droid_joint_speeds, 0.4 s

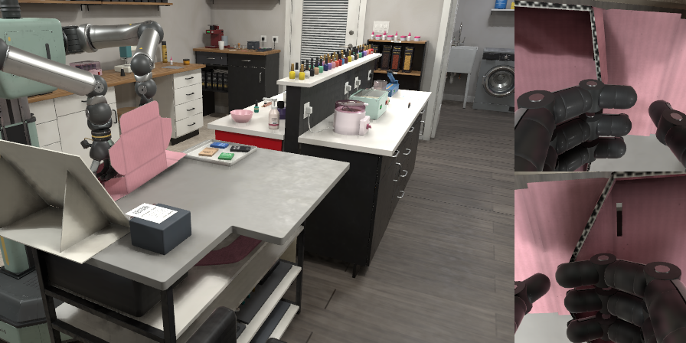R joints 95 21 -116 87 -66 6 64, 557 -123 42, 0 0 -100, -4 100 0, 17, tips 0 -51 142, 23 -18 117, 0 -17 120, -23 -18 114. L joints 98 22 -113 91 -69 7 69, 551 116 80, 1 0 -100, -1 100 0, 18, tips 0 51 145, 23 14 125, 0 15 124, -23 14 125. Torso joints 736. Base. Camera 1583 -1079 588, -41 84 -36, 90 44 1

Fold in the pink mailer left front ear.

[0.00, 0.00, 0.00, 0.00, 0.00, 0.00, 0.00, 0.87, 0.000, 0.000, 0.000, 0.000, 0.000, 0.000, 0.000, 0.000, 0.000, 0.000, 0.000, 0.000, -0.12, -0.01, -0.04, -0.07, 0.08, -0.08, -0.06, 0.86, 0.000, 0.000, 0.000, 0.000, 0.000, 0.000, 0.000, 0.000, 0.000, 0.000, 0.003, -0.005, -0.001, 0.000, 0.000, 0.000]
